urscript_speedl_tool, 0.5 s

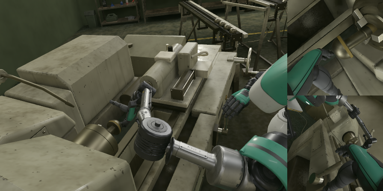R 344 704 798, -50 86 -12, -61 -45 -65, 96, tips 15 -12 123, 21 106 124, 4 106 125, -13 107 122, -28 104 103. L -228 601 775, -93 17 33, -10 -97 23, 96, tips 3 15 120, 22 -114 121, 4 -114 124, -13 -114 120, -31 -107 101. Camera 778, -8 55 83, 99 14 0

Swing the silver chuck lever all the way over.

speedl(in_tool([0.013, -0.029, 0.042, 0.00, 0.00, 0.00]), a=5) # right
rq_move(0) # right
set_thumb([0.000, 0.000, 0.000]) # right
set_index([0.000, 0.000, 0.000]) # right
set_middle([0.000, 0.000, 0.000]) # right
set_ring([0.000, 0.000, 0.000]) # right
set_little([0.000, 0.000, 0.000]) # right
speedl(in_tool([0.086, 0.007, 0.034, -0.01, -0.02, -0.05]), a=5) # left
rq_move(0) # left
set_thumb([0.000, 0.000, 0.000]) # left
set_index([0.005, -0.001, -0.001]) # left
set_middle([0.000, 0.000, 0.000]) # left
set_ring([0.000, 0.000, 0.000]) # left
set_little([0.000, 0.000, 0.000]) # left
